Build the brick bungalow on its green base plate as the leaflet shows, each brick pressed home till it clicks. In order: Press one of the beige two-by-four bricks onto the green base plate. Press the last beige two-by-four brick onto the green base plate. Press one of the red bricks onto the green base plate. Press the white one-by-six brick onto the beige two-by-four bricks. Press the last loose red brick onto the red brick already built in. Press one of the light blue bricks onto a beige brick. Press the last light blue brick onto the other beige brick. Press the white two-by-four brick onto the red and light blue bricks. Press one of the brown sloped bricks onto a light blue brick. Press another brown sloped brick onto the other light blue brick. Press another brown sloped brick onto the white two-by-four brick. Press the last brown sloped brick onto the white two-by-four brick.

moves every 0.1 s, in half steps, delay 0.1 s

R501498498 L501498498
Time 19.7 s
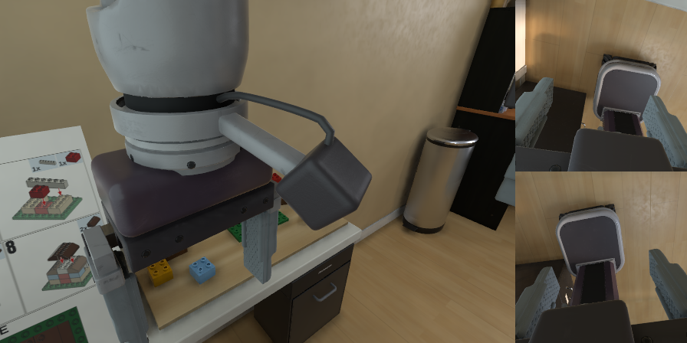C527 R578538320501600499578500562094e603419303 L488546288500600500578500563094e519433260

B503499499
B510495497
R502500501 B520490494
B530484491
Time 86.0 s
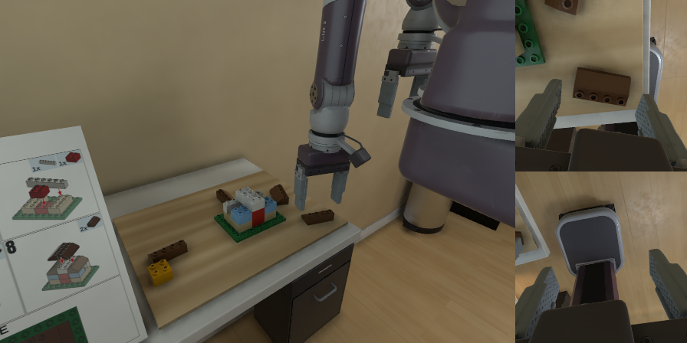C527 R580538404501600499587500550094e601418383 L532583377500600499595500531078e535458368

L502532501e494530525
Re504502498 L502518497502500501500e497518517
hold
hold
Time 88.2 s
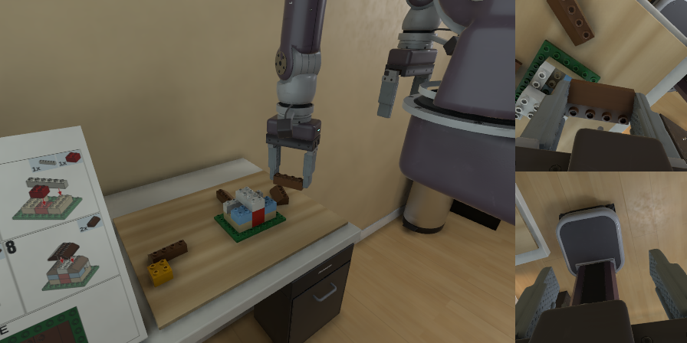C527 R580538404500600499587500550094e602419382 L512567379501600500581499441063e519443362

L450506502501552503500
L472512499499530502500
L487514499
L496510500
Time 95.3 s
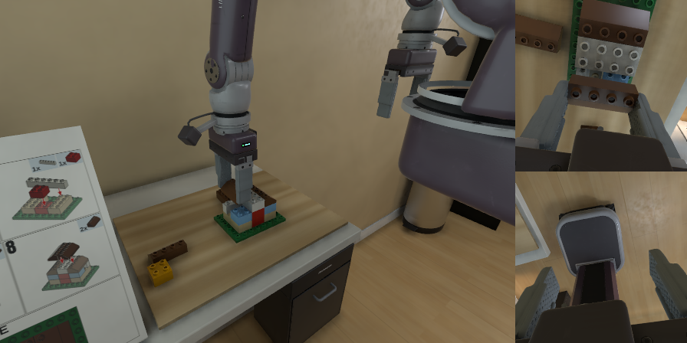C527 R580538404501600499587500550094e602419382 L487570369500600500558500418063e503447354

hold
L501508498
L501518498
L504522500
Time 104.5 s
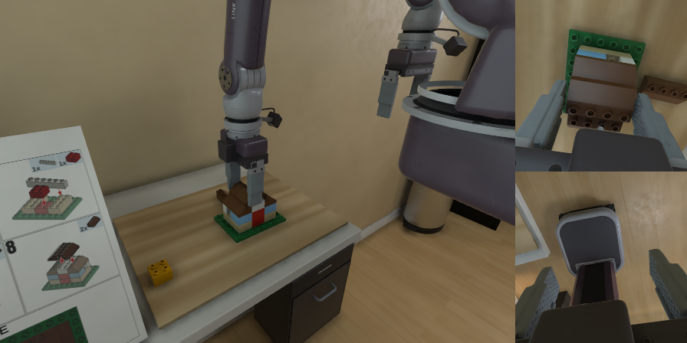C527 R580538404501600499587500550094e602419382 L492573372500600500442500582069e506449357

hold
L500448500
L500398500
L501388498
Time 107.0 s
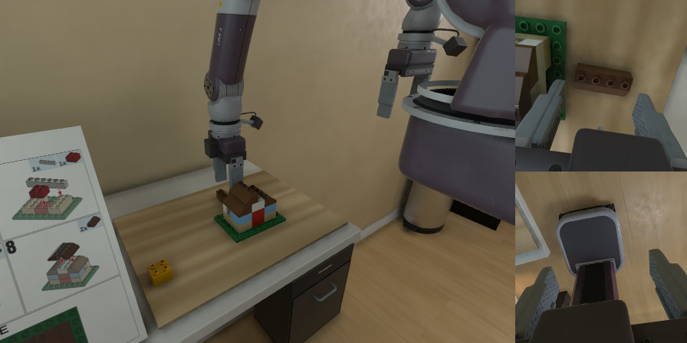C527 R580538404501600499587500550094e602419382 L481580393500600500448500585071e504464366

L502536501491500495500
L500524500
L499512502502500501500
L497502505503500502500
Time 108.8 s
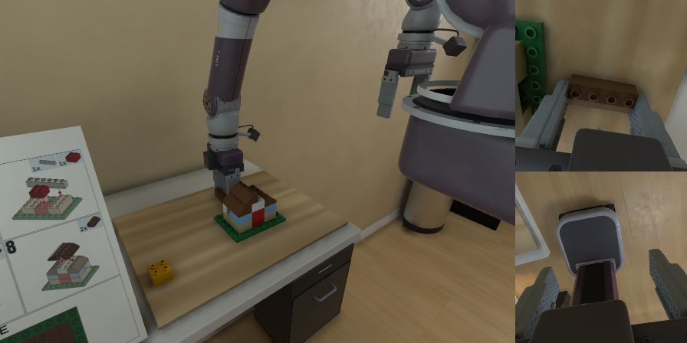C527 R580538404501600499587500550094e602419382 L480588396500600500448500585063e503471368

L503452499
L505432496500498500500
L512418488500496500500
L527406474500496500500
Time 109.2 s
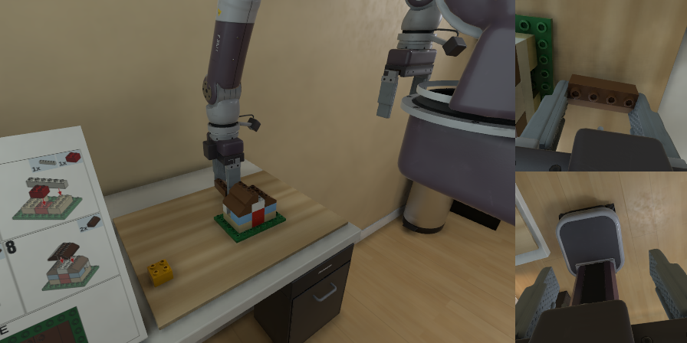C527 R580539404501600499587500550094e602419382 L481578395500600501447499585063e505460365

Re500500500 L544406459498496499500e531402472
L560428443498494499500
L570458435498494499500
L565492439
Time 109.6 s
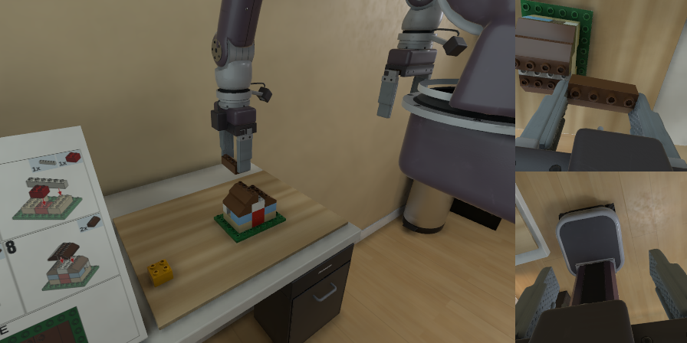C527 R580538404501600499587500550094e602419382 L490561386499600501444499583063e512441358

L549514455497498498500
L528522473498498499500
L514520488
L506512494
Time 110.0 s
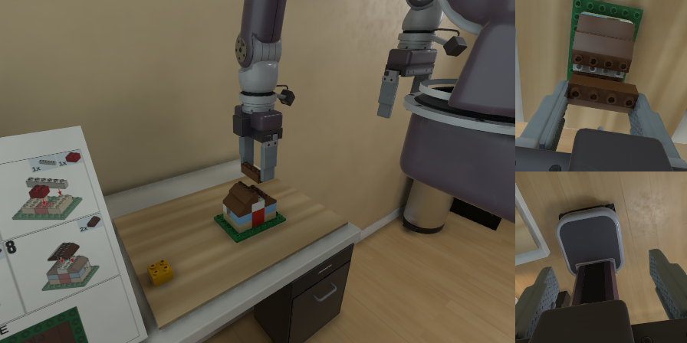C527 R580539404501600499587500550094e602419382 L499564378500600500442500582063e514442358

hold
L502498497
hold
L501500498
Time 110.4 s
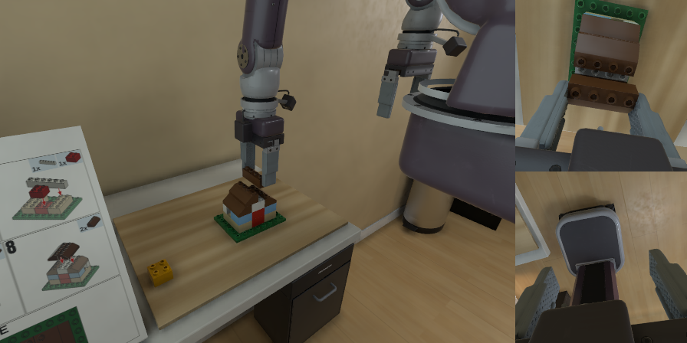C527 R580538404501600499587500550094e602419382 L499565378500600500442500582063e514442359

L501508498
L501518498500498500500
L499524497
L496522495
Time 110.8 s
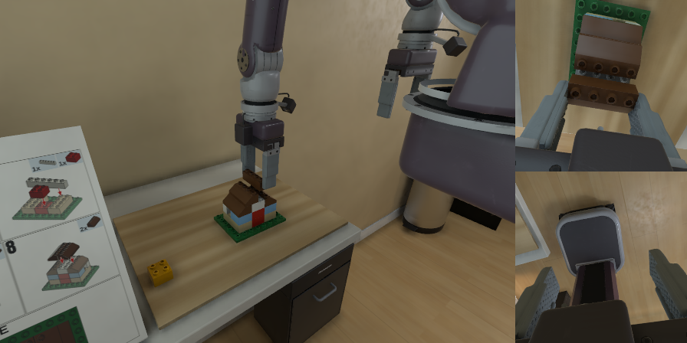C527 R580538404501600499587500550094e602419382 L499568378500600500442500581063e512445360

L496516495
L499514497
L501520498
L501526498
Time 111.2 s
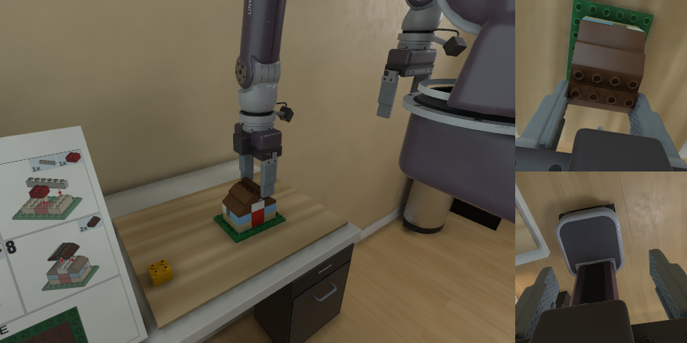C527 R580538404501600499587500550094e602419382 L499572377500600500442500581063e511448361

L501526498
hold
hold
L501510498
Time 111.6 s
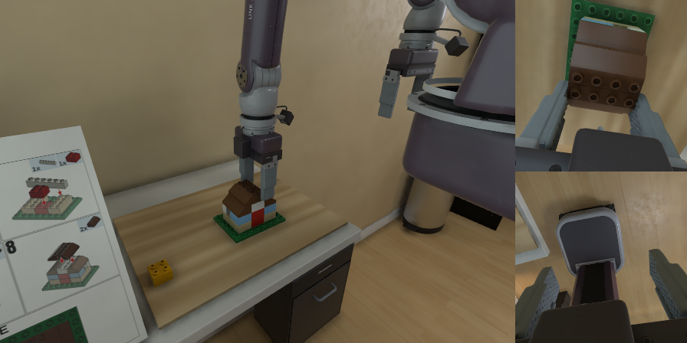C527 R580538403500600499587500550094e601419383 L499573377499600500442500581063e511449361

L501502498501500498514
L501500498500500500506
hold
L502496497500500500500
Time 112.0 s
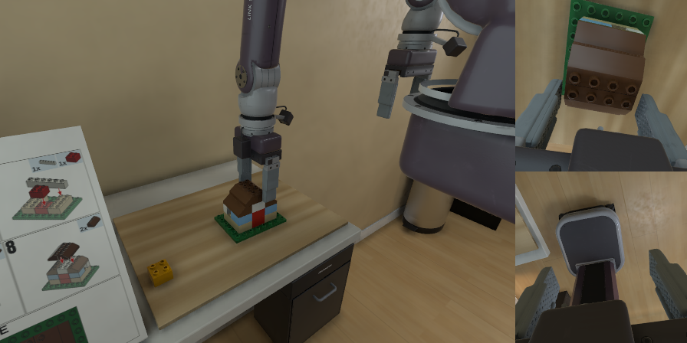C527 R580539404501600499587500550094e602419382 L498573377499600500442500581069e511449361

hold
hold
hold
hold
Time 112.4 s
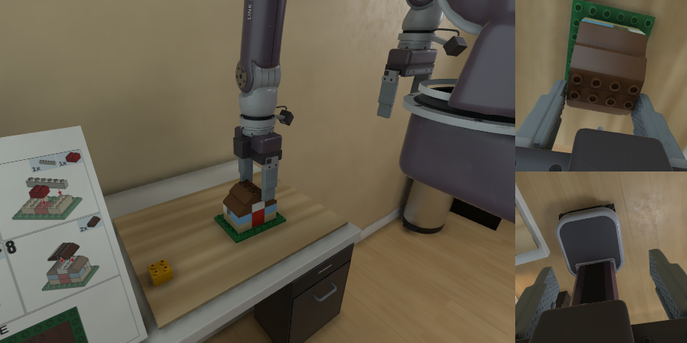C527 R580538404501600499587500550094e602419382 L498573377500600500442500581069e511449361

L502478501
L503456499500500500525
L502444497
L505440491
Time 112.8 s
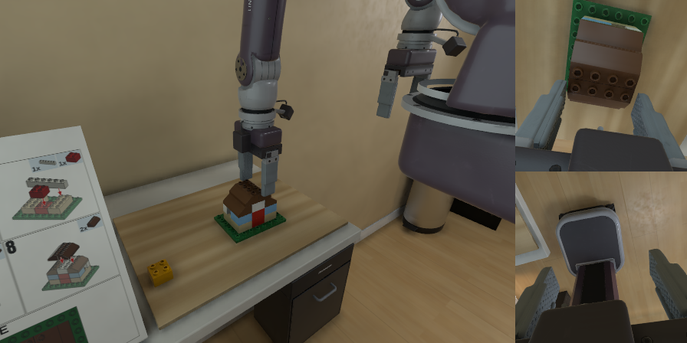C527 R580538404501600499587500550094e602419382 L499567377500600500442500581086e513443358

L513432482
L519426472
L527432460
L533444454
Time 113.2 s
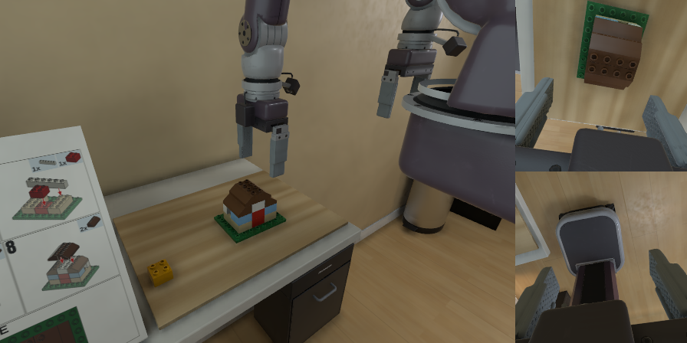C527 R580538404501600499587500550094e602419382 L501553373499600501442499581094e519430349

L530462458
L523476467
L512488480
hold
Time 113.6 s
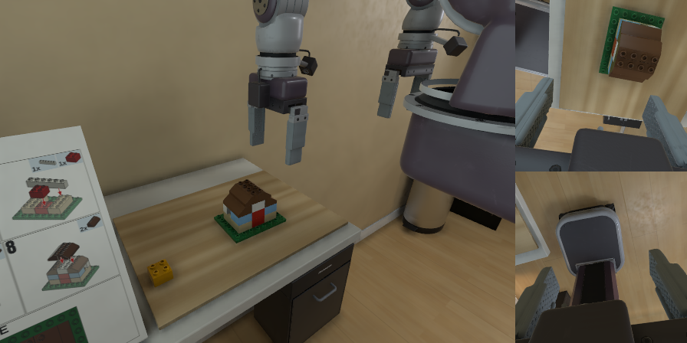C527 R580538404501600499587500550094e602419382 L507545365499600501442499581094e523424343

hold
hold
hold
hold
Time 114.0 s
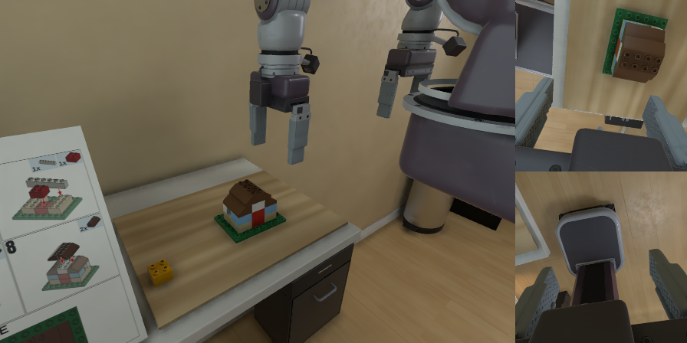C527 R580538404501600499587500550094e602419382 L507545365500600500442500581094e523424343

hold
hold
hold
hold
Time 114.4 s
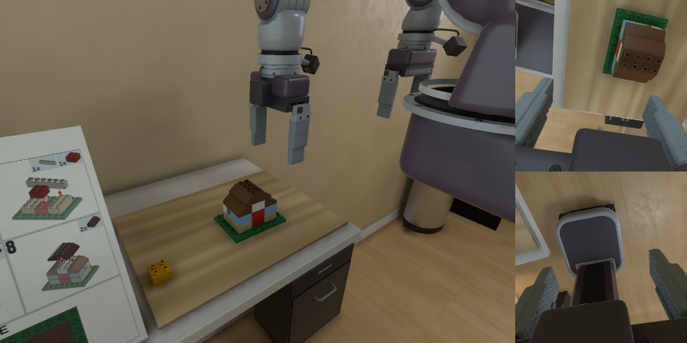C527 R580538404501600499587500550094e602419382 L507545365500600500442500581094e523424343

hold
hold
hold
hold
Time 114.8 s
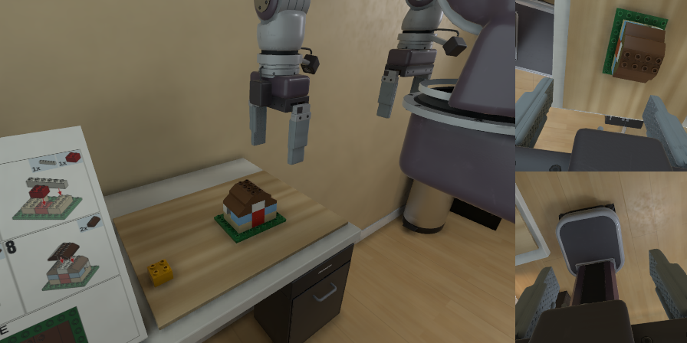C527 R580538404501600499587500550094e602419382 L507545365500600500442500581094e523424343

done
